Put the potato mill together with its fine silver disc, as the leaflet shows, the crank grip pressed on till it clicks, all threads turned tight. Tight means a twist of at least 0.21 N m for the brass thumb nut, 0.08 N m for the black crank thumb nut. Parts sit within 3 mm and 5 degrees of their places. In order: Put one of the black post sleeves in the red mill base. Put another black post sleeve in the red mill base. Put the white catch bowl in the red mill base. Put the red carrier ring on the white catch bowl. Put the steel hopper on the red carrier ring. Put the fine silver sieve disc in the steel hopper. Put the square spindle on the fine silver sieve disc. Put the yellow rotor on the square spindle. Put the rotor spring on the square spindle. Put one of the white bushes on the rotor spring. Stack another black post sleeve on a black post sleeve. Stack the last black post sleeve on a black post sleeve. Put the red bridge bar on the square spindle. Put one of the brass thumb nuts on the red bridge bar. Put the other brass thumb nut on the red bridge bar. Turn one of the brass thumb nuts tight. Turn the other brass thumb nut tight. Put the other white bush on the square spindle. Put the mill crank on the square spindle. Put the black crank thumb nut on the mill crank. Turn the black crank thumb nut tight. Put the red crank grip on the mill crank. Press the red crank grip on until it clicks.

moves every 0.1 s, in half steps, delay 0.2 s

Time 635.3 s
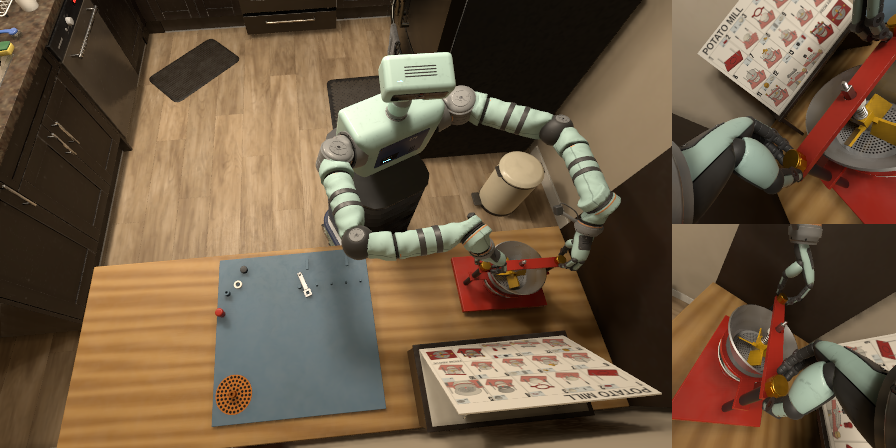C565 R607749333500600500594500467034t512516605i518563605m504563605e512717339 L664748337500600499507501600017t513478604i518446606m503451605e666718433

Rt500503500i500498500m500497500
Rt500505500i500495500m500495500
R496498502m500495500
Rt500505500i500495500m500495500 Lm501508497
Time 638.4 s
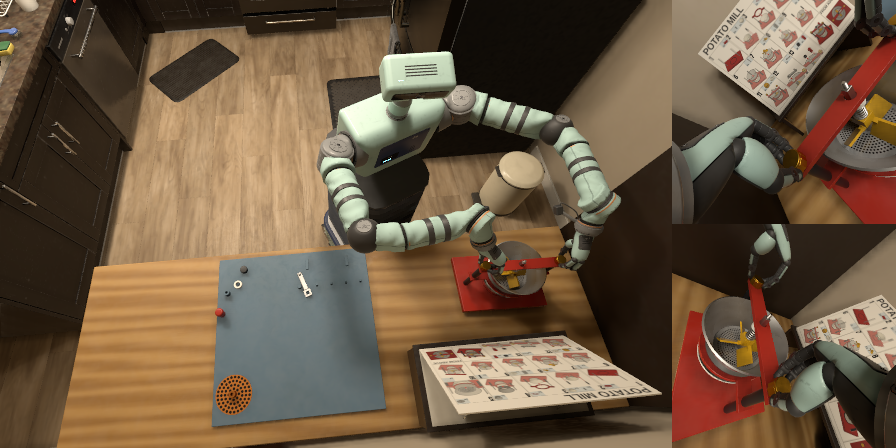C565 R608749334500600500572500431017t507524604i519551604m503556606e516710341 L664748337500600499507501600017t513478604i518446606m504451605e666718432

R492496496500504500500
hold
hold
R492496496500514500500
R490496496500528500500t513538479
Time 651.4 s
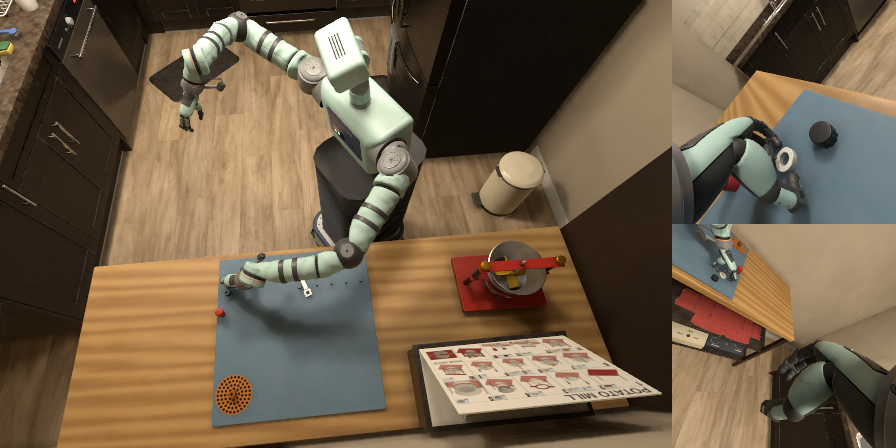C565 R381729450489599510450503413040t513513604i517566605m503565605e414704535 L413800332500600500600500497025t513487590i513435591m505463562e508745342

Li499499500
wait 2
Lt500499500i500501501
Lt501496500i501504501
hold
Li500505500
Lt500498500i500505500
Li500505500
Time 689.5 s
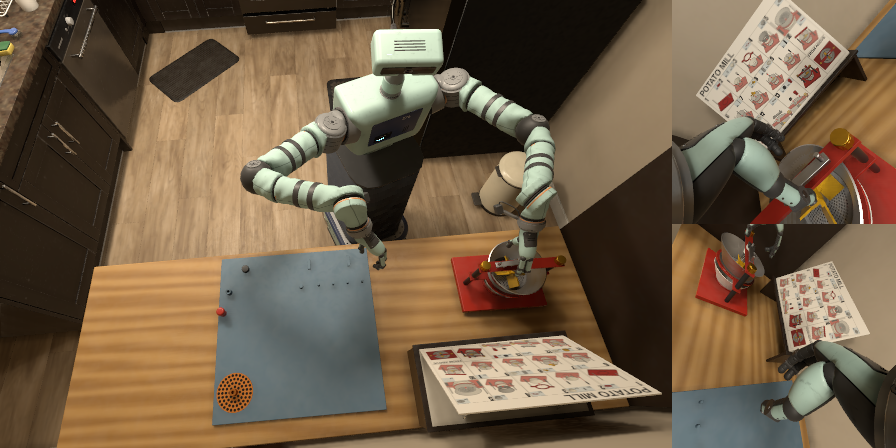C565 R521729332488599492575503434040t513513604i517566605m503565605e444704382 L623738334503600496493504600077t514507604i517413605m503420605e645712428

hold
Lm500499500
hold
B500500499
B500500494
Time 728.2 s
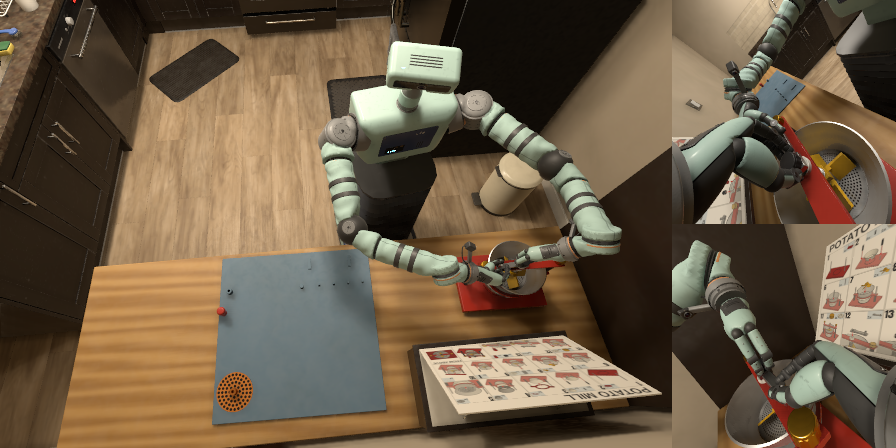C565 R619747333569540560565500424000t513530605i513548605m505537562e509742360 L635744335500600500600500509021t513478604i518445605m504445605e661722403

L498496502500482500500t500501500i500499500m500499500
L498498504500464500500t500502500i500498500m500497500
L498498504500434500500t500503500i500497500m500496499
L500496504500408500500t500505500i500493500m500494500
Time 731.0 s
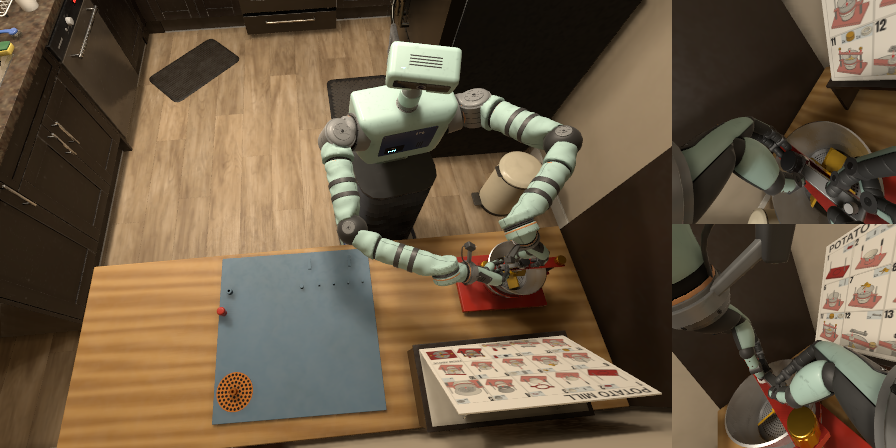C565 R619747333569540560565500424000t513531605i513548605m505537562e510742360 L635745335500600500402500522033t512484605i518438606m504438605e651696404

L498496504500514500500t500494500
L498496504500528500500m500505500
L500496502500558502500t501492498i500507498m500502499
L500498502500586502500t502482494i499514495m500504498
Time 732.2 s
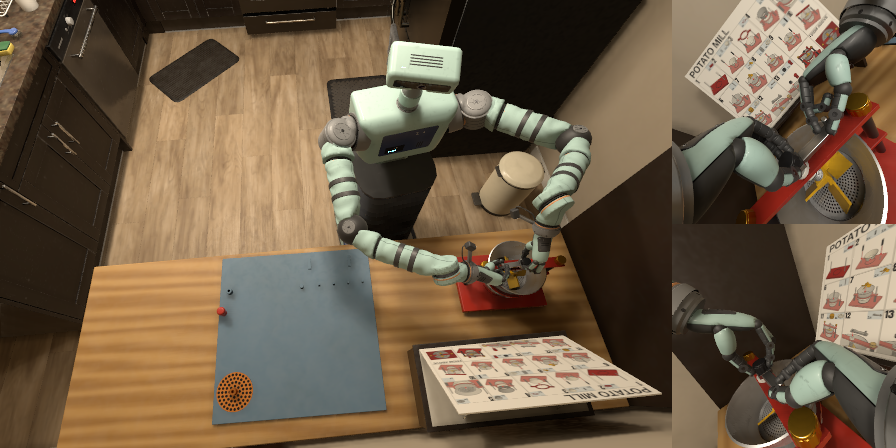C565 R619747333569540560565500424000t513531605i513548605m505537562e510742360 L635745335500600501524499597018t513475604i518446606m503444605e675717420

L498496502500602502500t500495499i500505499m501500500
L496496500500602500500t500496499i500504499
L494496500500602500500t500497499m500499500
L494496500500594500500t500498499i499503499
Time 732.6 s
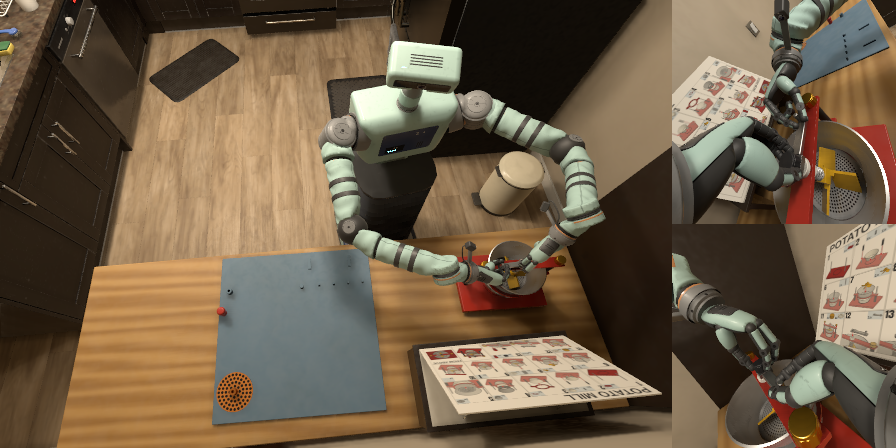C565 R619747333569540560565500424000t513531605i513548605m505537562e510742360 L635745335500600501580500560019t513477605i518445606m504444605e670723412

L494496502500558500500
L494496502500520498500t499498499i500502499m500499500
L496496504500504498500t499493499i500504499m500501500
L498496504t499488497i500507498m500502499
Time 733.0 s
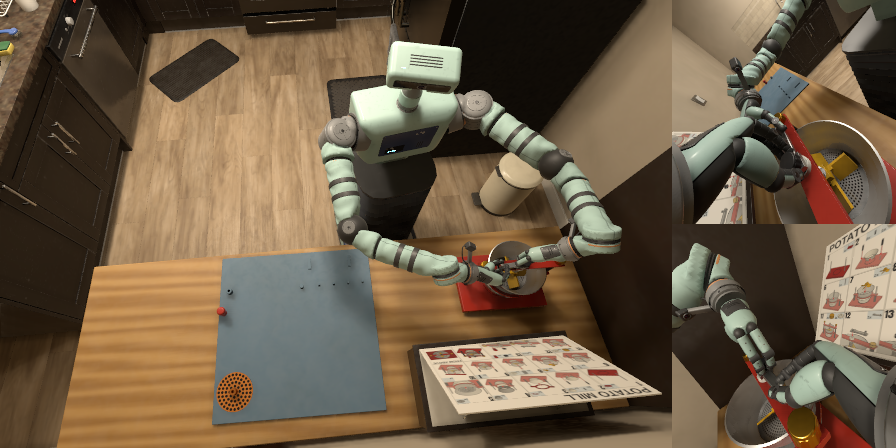C565 R619747332569540560565500424000t513531605i513548605m505537562e510742360 L635745334499600500600501510022t514479604i517446606m503443605e660722403

L498496502t500481494i499512496m500505498
Lt500487496i500509497m500503499
L496496502500498500500t500498500i500502500m500500501
L496496502500492500500t500503501i500499500m500498501
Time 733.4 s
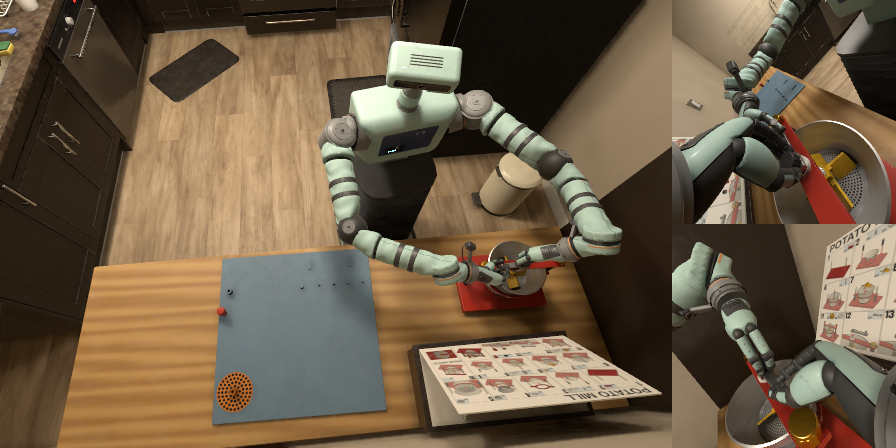C565 R619747333569540560565500424000t513531605i513548605m505537562e510742360 L635745334500600500600500509018t513476604i518446605m503445604e660722403

L498496502500482500500t500503500i500498500m500497500
L498496502500466498500t500503500i500498500m500496500
L498496502500436498500t500503500i500497500m500496500
L500498504500410500500t500504500i500496500m500497500
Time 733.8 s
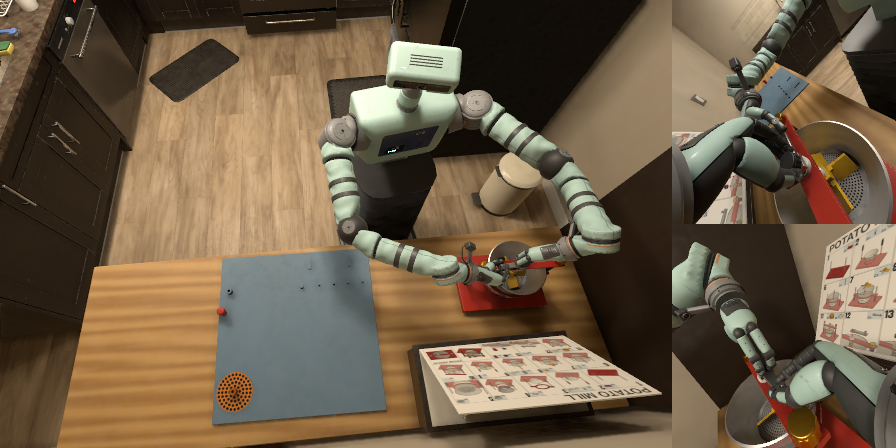C565 R619747332569540560565500424000t513531605i513548605m505537562e510742360 L635745334500600501597500524024t513480604i518444606m503442605e664723406

L500496506498402500500i500495500
L498496504498400500500m500499500
L496498502500398502500
L496496502500400502500m500499500
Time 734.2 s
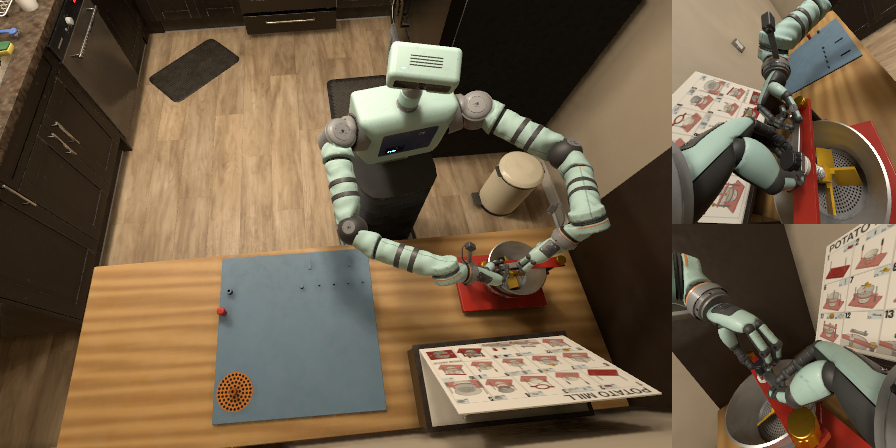C565 R619747333569540560565500424000t513531605i513548605m505537562e509742360 L635745335501600501565499576031t513483604i518439606m503439605e674720418

L496496502500400500500
L498496502500398500500
L498496502498398500500
L498496502500398498500
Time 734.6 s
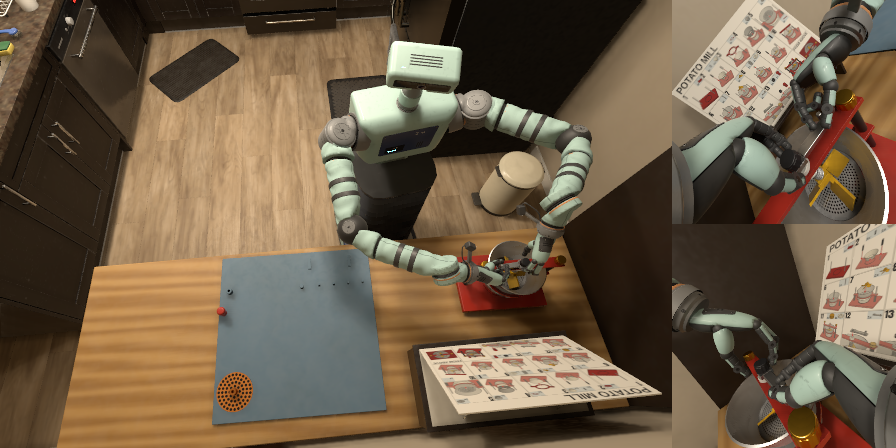C565 R619747333569540560565500424000t513531605i513548605m505537562e510742360 L635745335500600501494499600033t513483604i518438606m503438605e673712419

L496496502500398498500
L496496502500398498500
L498496502500398500500
L498494502500410498500
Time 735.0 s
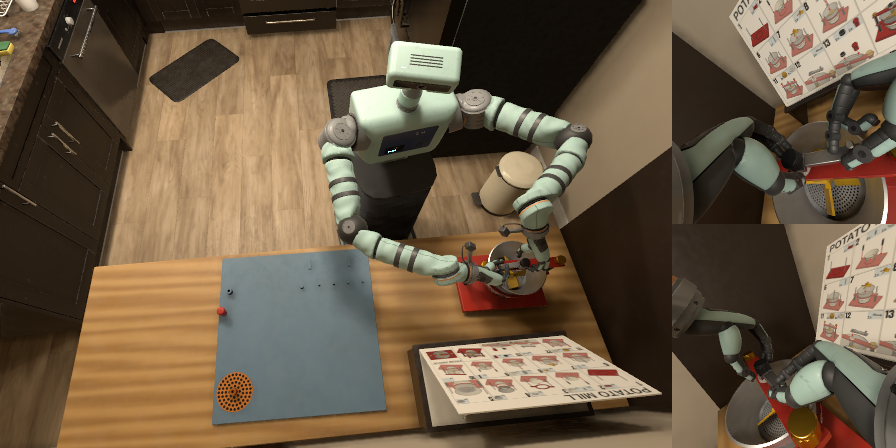C565 R619747333569540560565500424000t513531605i513548605m505537562e510742360 L635745335499600500420500560033t513483604i518438606m503438605e662702409

L496494502502450498500
hold
L500496504500498500500
hold
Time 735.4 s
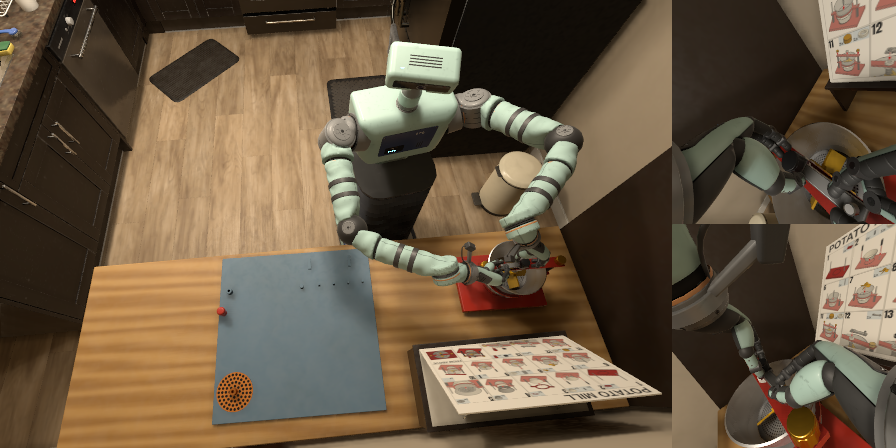C565 R619747332569540560565500424000t513531605i513548605m505537562e510742360 L635745334500600500402500522033t513483604i518438606m503438605e652695404

hold
L498498502500502500500t500496500i499505499m500503500
L498498502500506500500t500495500i499506499m500504500
L498498504500514500500i500506500m500504500
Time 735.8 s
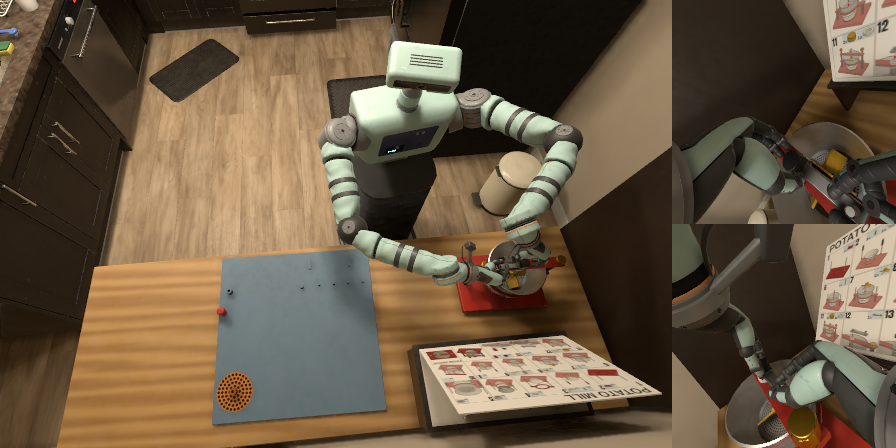C565 R619747333569540560565500424000t513531605i513548605m505537562e510742360 L635745335500600500402500522033t513483604i518438606m503438605e652696404

L498496504500528500500t499496500m500504500
L498496502500558502500t500490498i500506499m500503500
L500498502500586502500t502473490i499517494m500508497
L500498504500598500500t505461478i499527487m501513494
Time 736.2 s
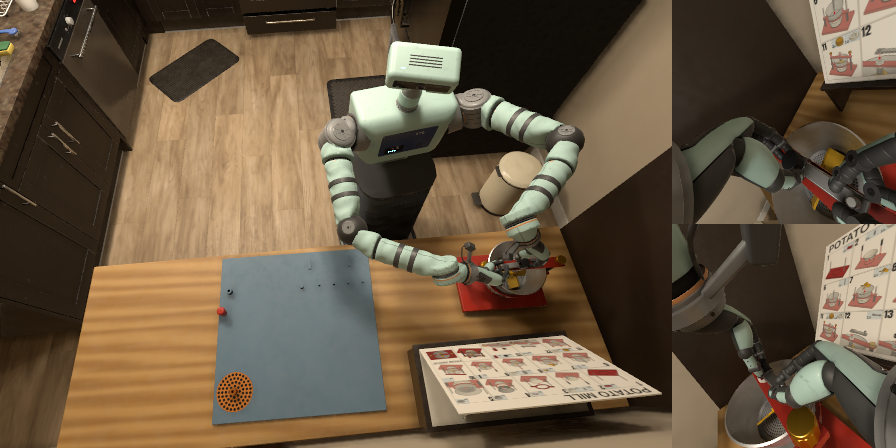C565 R619747332569540560565500424000t513531605i513548605m505537562e510742360 L635745335500600500408500539023t513478604i518443606m503443605e658699407

L500496502500600500500t505467483i499524489m501509496
L500496500500602502500t505472487i499523491
L498496500498602502500t504477491i499519493m500506498
L498496502498602502500t503483494i499515495m500504499
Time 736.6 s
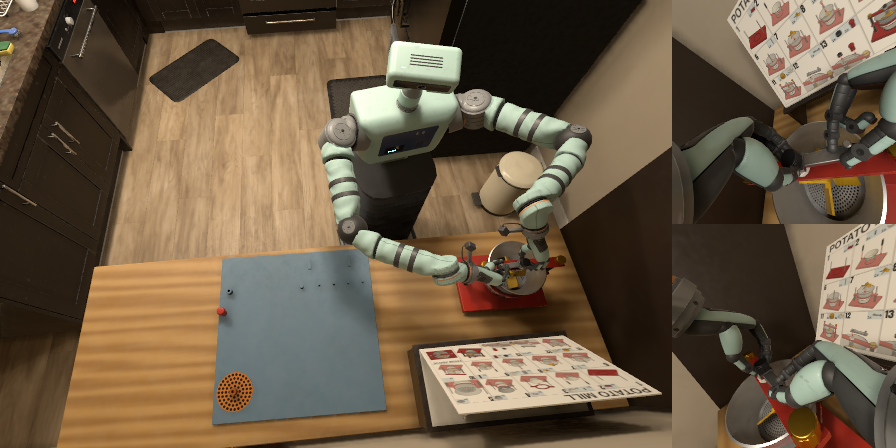C565 R619747333569540560565500424000t513531605i513548605m505537562e510742360 L635745335500600501458499591016t512473603i518444605m504447604e671710417

L498496502500602500500t502488497i501511497m500502500
L498496500500600500500t501492498i501509498m500500501
L496496500500602502500t501495499i500507499m500499501
L496496500500602502500t501496499i500506499
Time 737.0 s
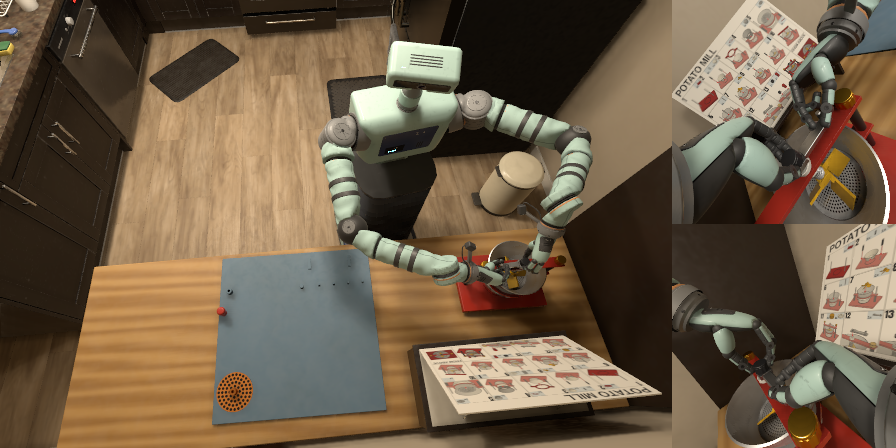C565 R619747333569540560565500424000t513531605i513548605m505537562e510742360 L635745335501600501534499594017t513475604i517443605m503447604e675719420

L496496500500602500500t501498500i500505499m500499500
L496496502500602500500i500504499
L494496502498594500500t500499500m500499500
L494496502498558500500i500503499m500499500
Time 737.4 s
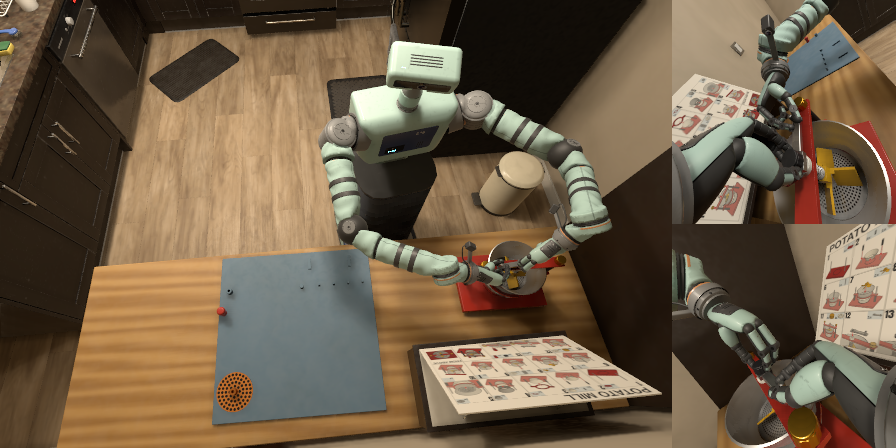C565 R619747333569540560565500424000t513531605i513548605m505537562e510742360 L635745334500600501590500544020t513477605i518443606m503446605e666723408

L496496504500520498500
Lt500498499
L500496504500500498500t500499499
hold
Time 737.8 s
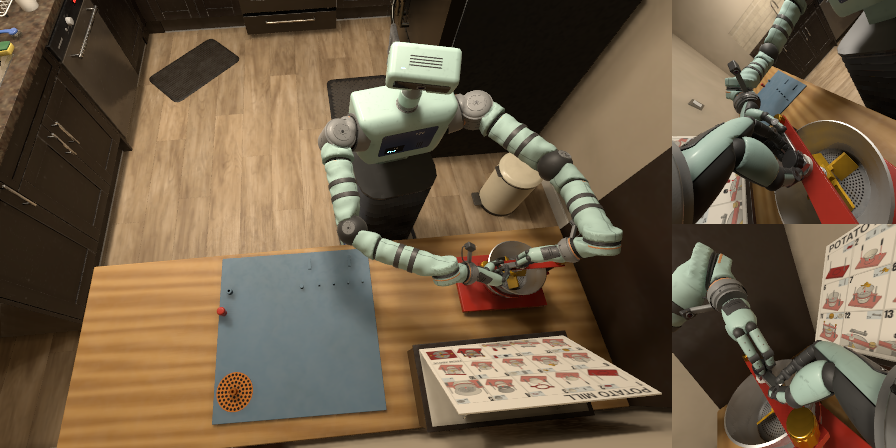C565 R619747332569540560565500424000t513531605i513548605m505537562e509742360 L635745334499600500600501509021t513478605i518443606m503445605e660722403

Lt500494499i500505499m500501500
Lt501489498i499508498m500502499
Lt501482495i499512496m500505498
L498496506t501481494i499514496
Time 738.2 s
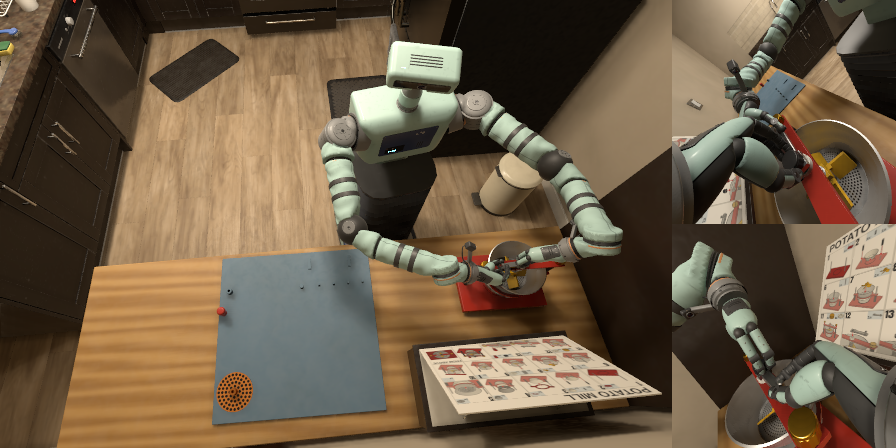C565 R619747332569540560565500424000t513531605i513548605m505537562e510742360 L635745334500600500600500509020t513477604i518444605m503445605e660721403

L498494506t501485496i500512497
Lt501489497i500509498m500501500
Lt501492498i500508498
Lt501495499i499506499m500499501
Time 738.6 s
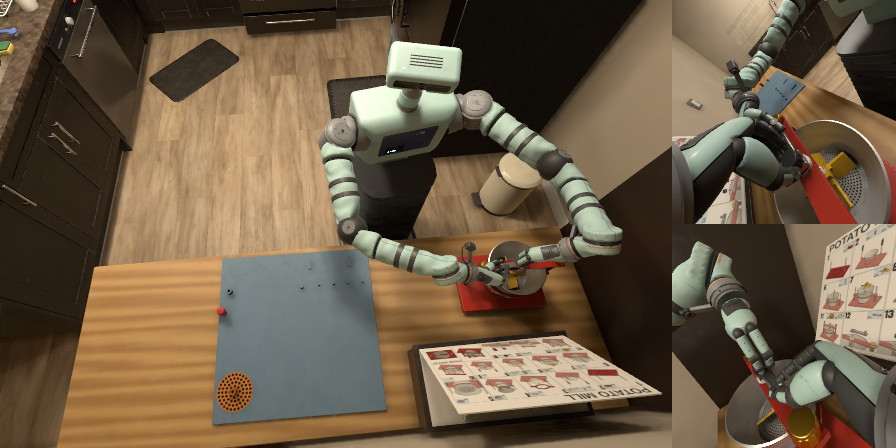C565 R619747333569540560565500424000t513531605i513548605m505537562e509742360 L635744334500600500600500509017t513475604i518444606m503447604e660721403

Lt501496499
Lt501498499i500503499
L498496504500498500500t500499500i501500500m500501500
L498496504500490500500t500500499i501499500m500500499
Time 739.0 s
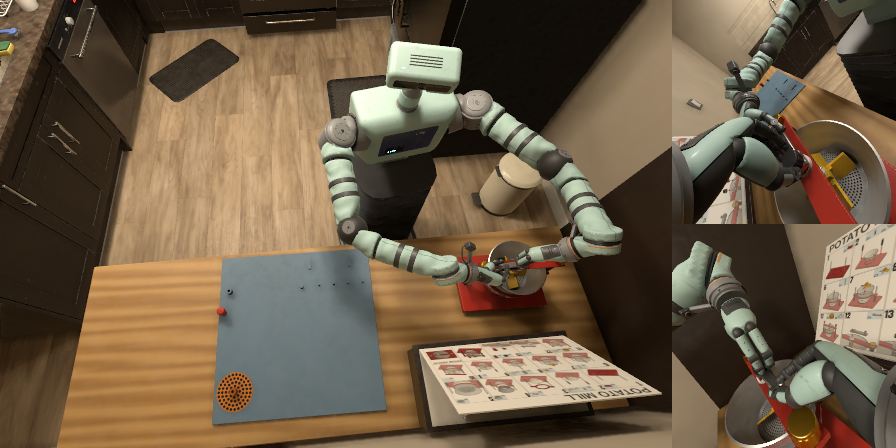C565 R619747332569540560565500424000t513531605i513548605m505537562e509742360 L635744334500600500600500509019t513476604i518443606m503446605e660721403

L496496504500480500500t500501500i500498500m500498499
L496496504500458500500t500502500i500498500m500497500
L498496502500426500500t500502500i500497499m500496500
L500498504500406500500t500505500i500496499m500494500
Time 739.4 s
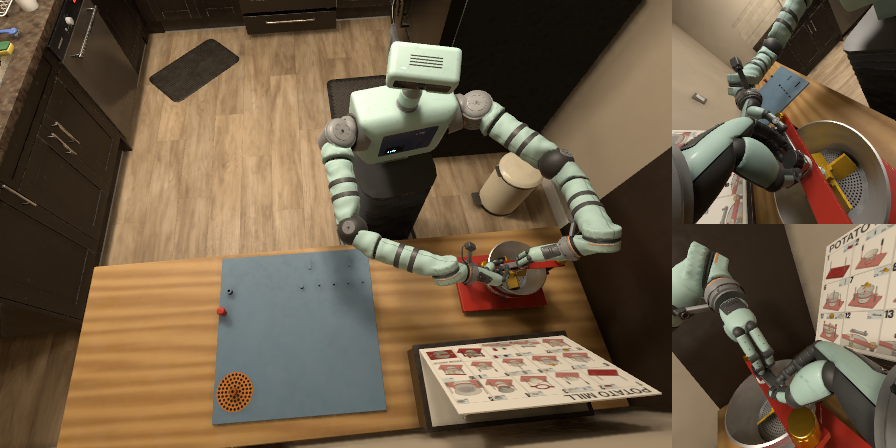C565 R619747332569540560565500424000t513531605i513548605m505537562e510742360 L635744334500600501596500527022t513478604i518441606m503445604e664722407

L500498504498400500500t500505500m500495501
L498496504498398500500i499498500m500496501
L496496502500400500500
L494496502500400500500
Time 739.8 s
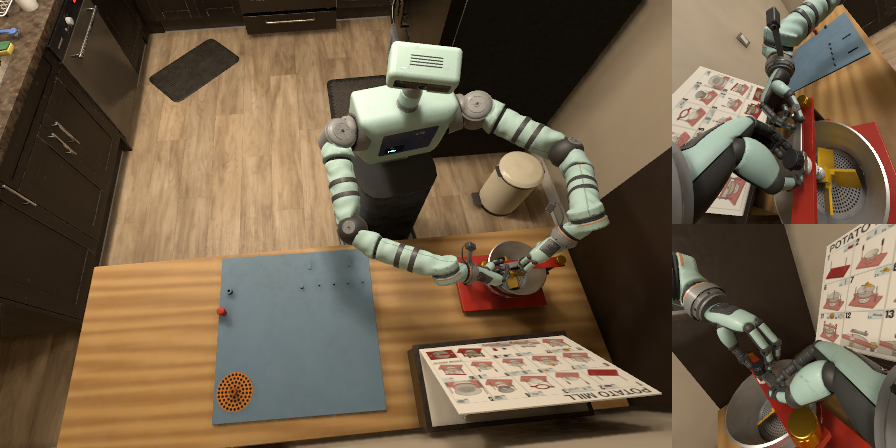C565 R619747333569540560565500424000t513531605i513548605m505537562e510742360 L635745335500600501560499580031t513482604i518438605m503439605e674720419

L496496502500400500500
L498496502498400500500
L498496502498398500500
L496496502500396500500
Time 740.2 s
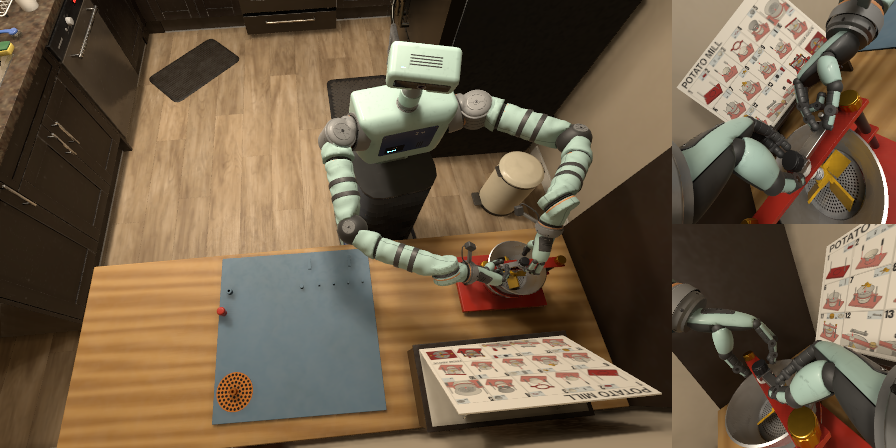C565 R619747333569540560565500424000t513531605i513548605m505537562e510742360 L635745335500600501488499599033t513483604i518437605m503438605e673711419

L496496502500398500500
L496496502500398498500
L496496502502398498500
L496494502500422498500
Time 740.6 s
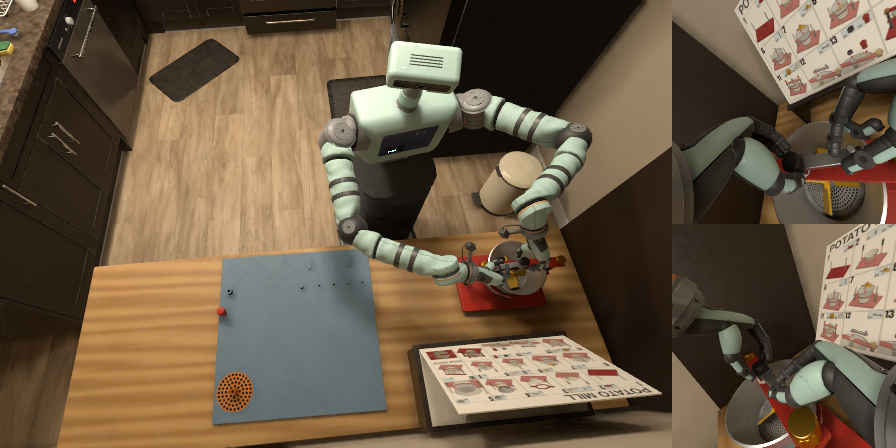C565 R619747333569540560565500424000t513531605i513548605m505537562e510742360 L635745335499600499422499563033t513483604i518437605m503438605e661701409

L496492504500462498500
hold
hold
L500498502
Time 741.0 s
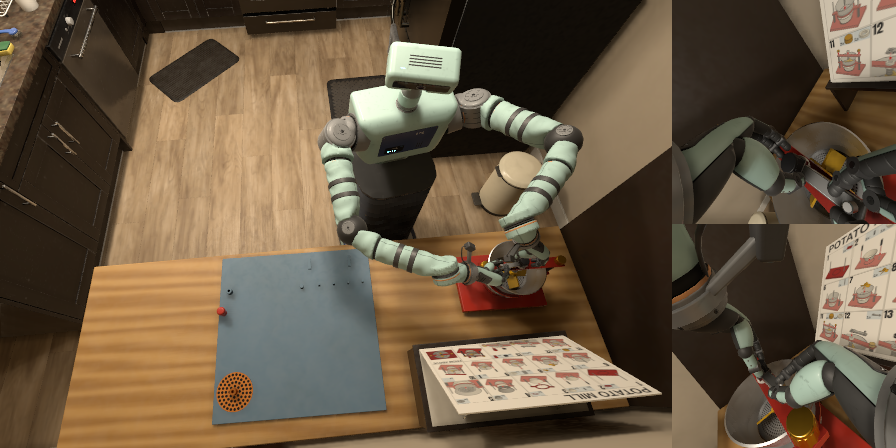C565 R619747332569540560565500424000t513531605i513548605m505537562e510742360 L635744335500600500402500521033t513483604i518437605m503438605e651695404

Lt500498500i500501500m500502500
L498498502500502500500t500495500i500505500m500505500
L498498502500504500500t500495500
L498496502500512500500t500496500i500505500m500505500
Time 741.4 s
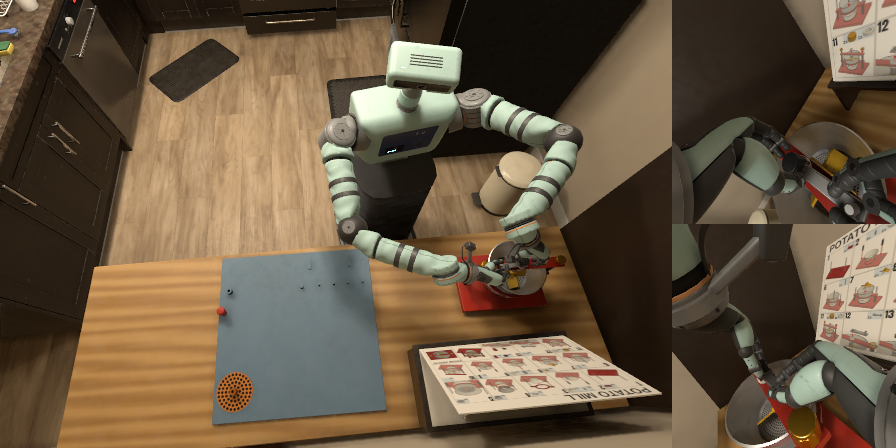C565 R619747332569540560565500424000t513531605i513548605m505537562e510742360 L635744335500600500402500522030t513482604i517439605m503440605e652695404

L500496504500524500500i500502500m500501500
L500498504500552502500t501484495i500510497m501505498
L500498502500582502500t503469487i499520493m501510496
L500496502500598500500t504464482i499525490m501513495
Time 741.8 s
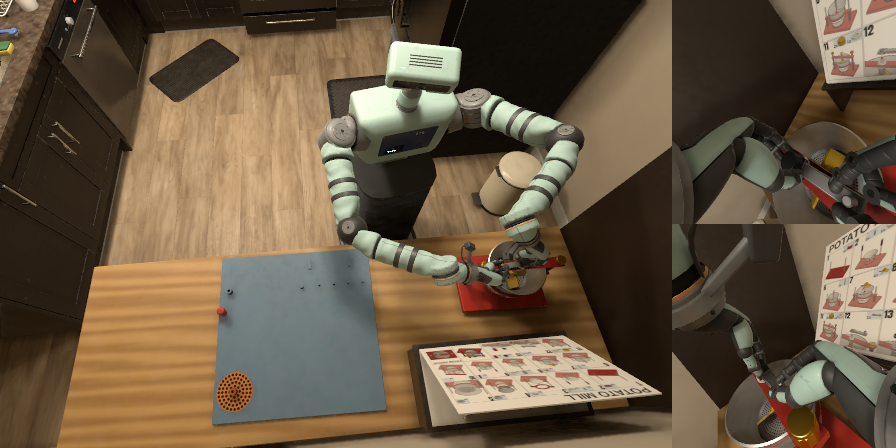C565 R619747332569540560565500424000t513531605i513548605m505537562e510742360 L635744335500600500407500536022t513478604i517443605m503444605e657698407

L500496502500600500500t504468484i499523490
L500496502500602502500t503471487i499522492m500511496
L498496502500602502500t502477491i499518494m500508497
L498496502498602502500t499483494i503513496m500505498
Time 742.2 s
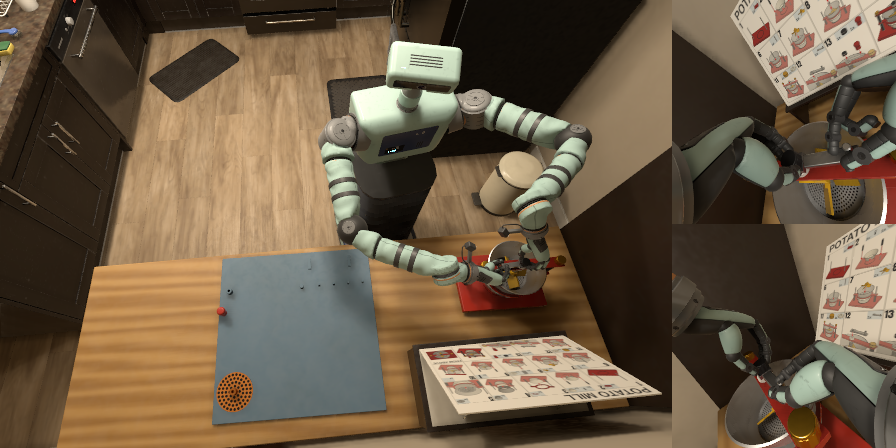C565 R619747333569540560565500424000t513531605i513548605m505537562e510742360 L635745335500600501464499593016t515474604i514444605m503446605e671709417

L498496502498602502500t498489497i502509498m501503499
L498496500500602502500t497493498i501507498m500501499
L496496500500602502500t498496499i500505499m500501500
L496496500498600500500t498497499i500503499m500501500
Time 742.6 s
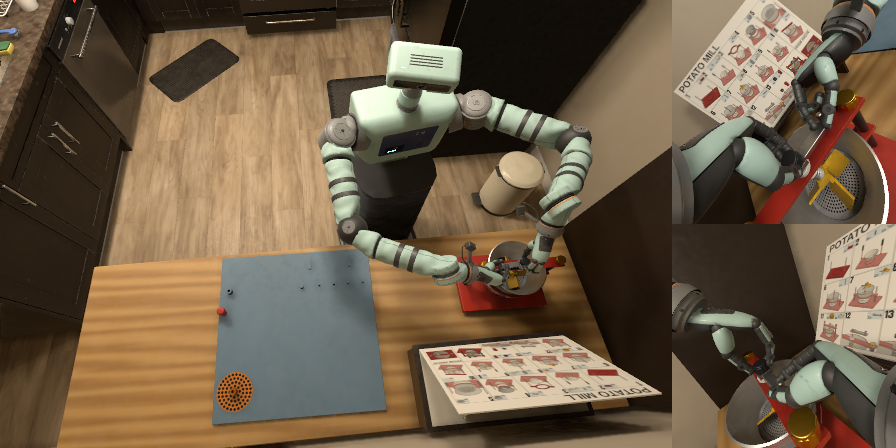C565 R619747333569540560565500424000t513531605i513548605m505537562e510742360 L635745335500600501539499592018t513475604i518444605m503446605e675718420

L496496500498602500500t499498500m500501500
L496496502500602500500t499498499i500502499
L496496502500598500500
L496496502500568500500t500495499i499503499
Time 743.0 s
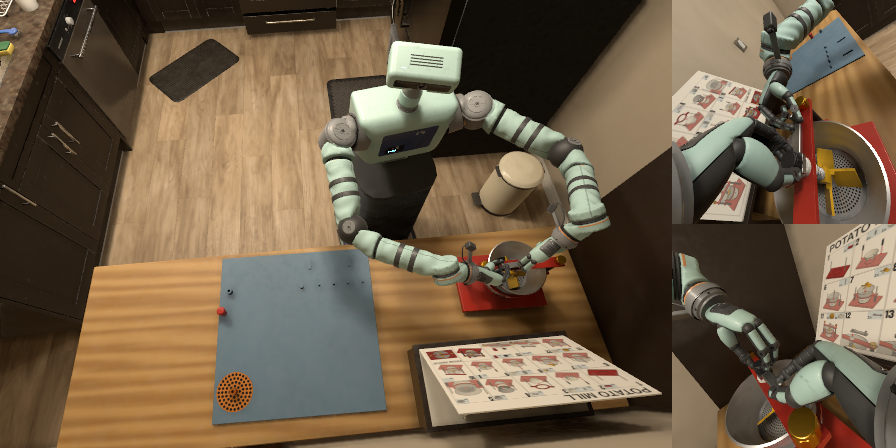C565 R619747333569540560565500424000t513531605i513548605m505537562e510742360 L635745335500600500588500547020t512477604i518444605m503445605e667723409

Rt499500499 Lt500492499i499506499m500502499
Lt501487497i499509498m501504498
L498496506498500498500t501489497i500508498
L498496504t500493498i500505499m500502499
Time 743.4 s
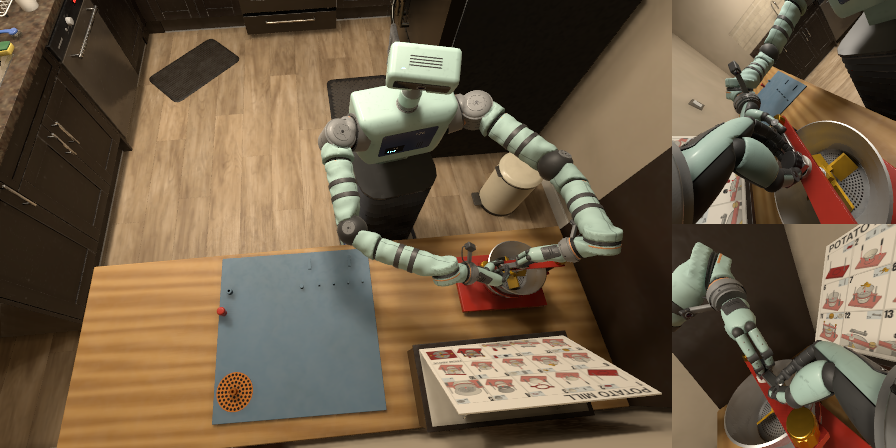C565 R619747332569540560565500424000t512531604i513548605m505537562e509742360 L635744334499600501600501510018t513476604i517444605m503445605e660721403

Lt500496499i500504499
Lt500497499i500503499m500501499
Rt500500501 Lt500497499i500502499
hold
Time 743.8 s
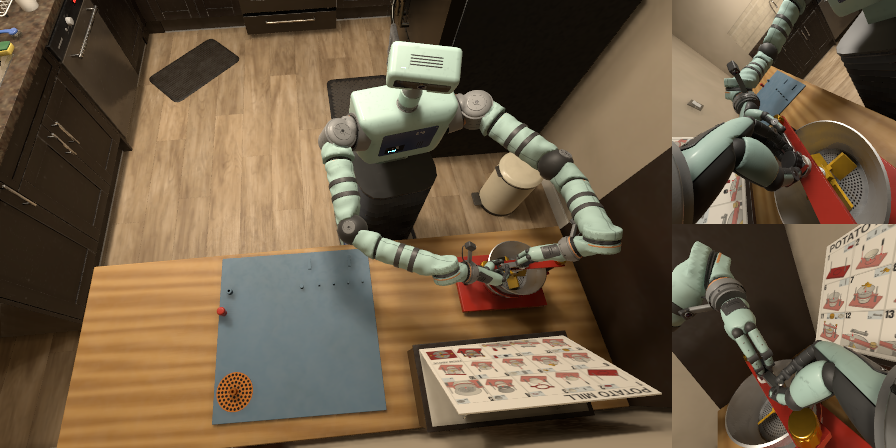C565 R619747333569540560565500424000t512530604i513548605m505537562e510742360 L635744334500600500600500509019t513476604i518444605m503445605e660722403

Lt501494499i500504499m500501500
Lt501493499i500505499m500502500
L498496502500498500500t500497500i500502500m500501500
L496496502500496500500t500501500i500499500m500500499
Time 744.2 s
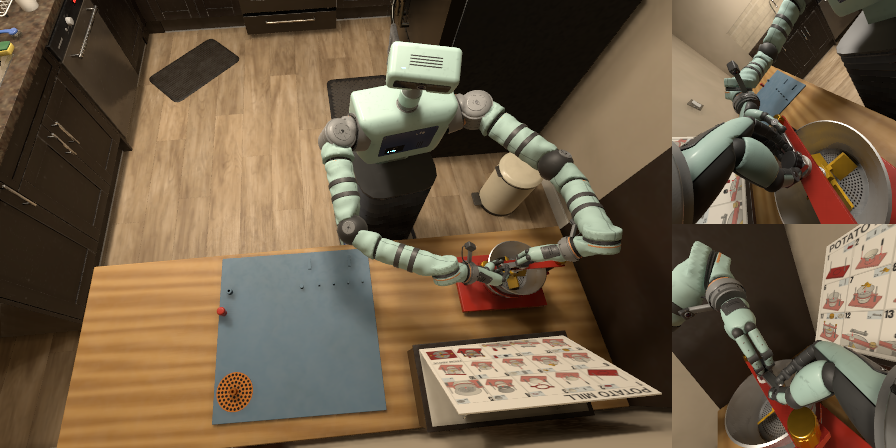C565 R619747333569540560565500424000t512530605i513548605m505537562e509742360 L635744334500600500600500509019t513476604i518444605m503445605e660722403

L496496504500488500500t500502500m500499500
L498496504500476500500t500502500i500498500m500498500
L500498504500448500500t500503500i500497500m500497500
L500498504500418500500t500504500i500496500m500496500
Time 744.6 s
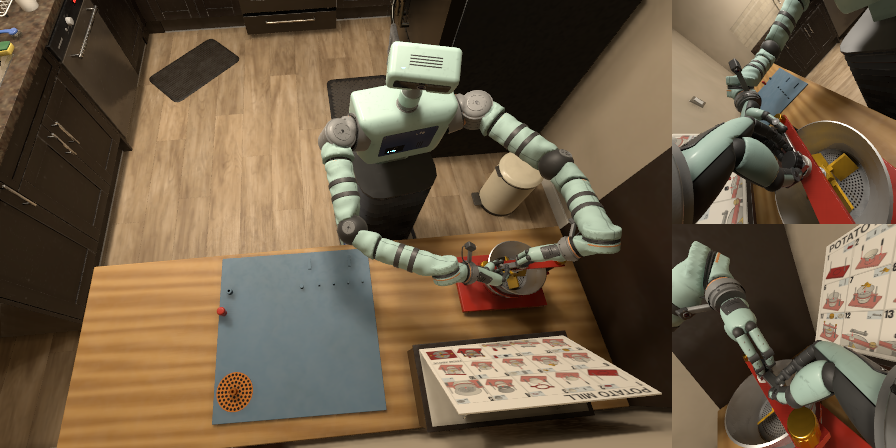C565 R619747332569540560565500424000t512530605i513548605m505537562e510742360 L635744334500600500599500517022t513478605i518443605m503444605e663722405

L498496504500404500500t500504500m500496500
L498496504500400500500t500503500m500496500
L498496504500400500500t500502500
L496496502500400500500
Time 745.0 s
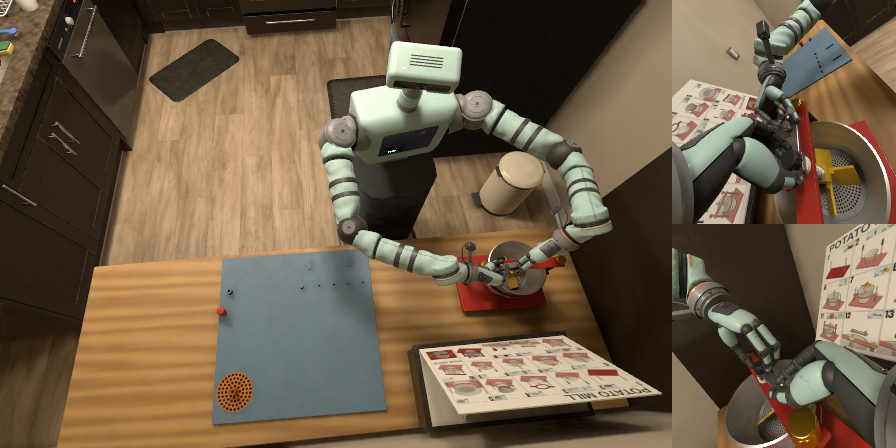C565 R619747333569540560565500424000t512530605i513548605m505537562e510742360 L635744335500600501570499571030t513482604i518439605m503440605e673721417

L496498502500400500500
L496498502498398500500
L496496502498398500500
L496494502500400500500
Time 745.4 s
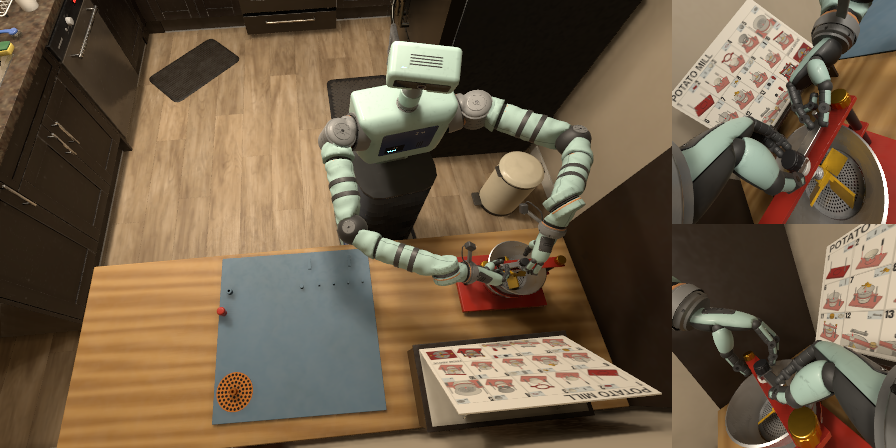C565 R619747333569540560565500424000t512530605i513548605m505537562e510742360 L635745335500600501501499600032t512483604i518438605m503438605e674712420

L498494502500398500500
L498496502500398500500
L496496502502398498500
L496496502502402498500
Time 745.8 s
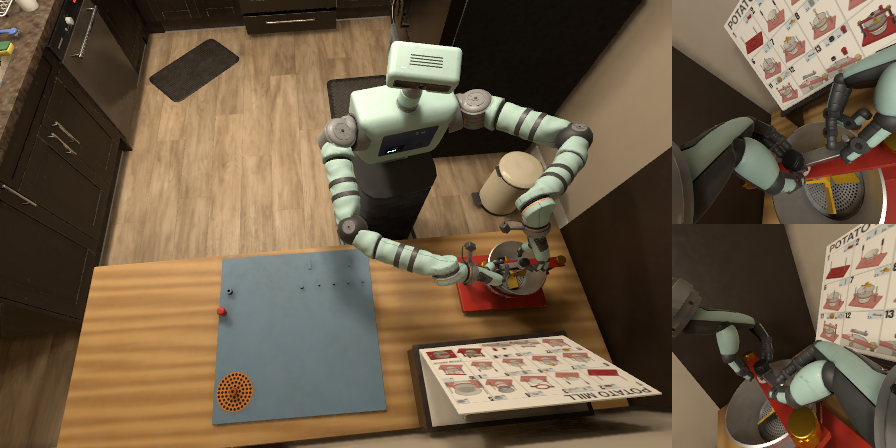C565 R619747333569540560565500424000t512530605i513548605m505537562e510742360 L635745335499600500431499572032t512483604i518438605m503438605e663702411

L496494502500434498500
L496494504500474498500
hold
hold
